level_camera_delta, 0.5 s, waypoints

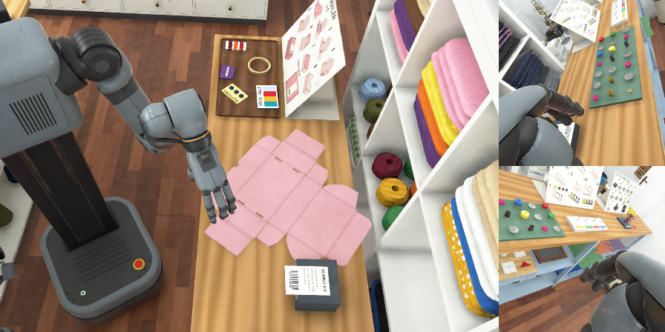R -384 890 135, 0 100 0, 52 0 -85, 96, tips 17 -13 122, 29 106 123, 6 107 125, -18 107 121. L -57 881 493, 0 100 0, -52 0 85, 96, tips 17 13 122, 29 -106 123, 6 -107 125, -18 -107 121. Base. Camera 1991, 4 83 55, 100 -5 0

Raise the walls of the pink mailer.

R500500500500500500500 L500500500 B500500666
